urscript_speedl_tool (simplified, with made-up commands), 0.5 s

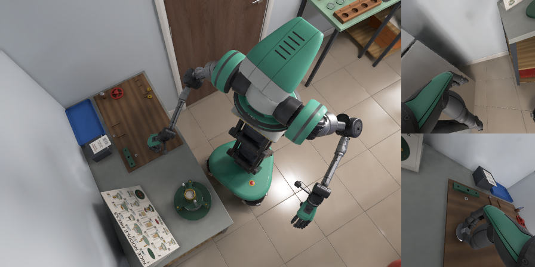R -355 1570 569, -1 100 1, -100 -1 0, 9, tips 15 35 124, 23 59 125, 6 59 124, -10 43 56, -22 42 50. L 422 1489 167, 0 100 1, 51 -2 86, 96, tips 15 12 123, 21 -101 126, 4 -106 126, -13 -107 122, -28 -104 102. Base. Camera 1609, -5 92 39, 100 5 0

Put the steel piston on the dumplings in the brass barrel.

right: speedl(in_tool([0.053, -0.031, -0.104, 0.00, 0.00, -0.18]), a=5)
right: rq_move(255)
right: set_thumb([0.000, 0.004, 0.000])
right: set_index([0.000, -0.002, -0.001])
right: set_middle([0.000, 0.000, 0.000])
right: set_ring([0.000, 0.000, 0.000])
right: set_little([0.000, 0.000, 0.000])
left: speedl(in_tool([0.000, 0.000, 0.000, 0.00, 0.00, 0.00]), a=5)
left: rq_move(0)
left: set_thumb([0.000, 0.000, 0.000])
left: set_index([0.000, 0.000, 0.000])
left: set_middle([0.000, 0.000, 0.000])
left: set_ring([0.000, 0.000, 0.000])
left: set_little([0.000, 0.000, 0.000])
set_base([0.000, 0.000, 0.000])
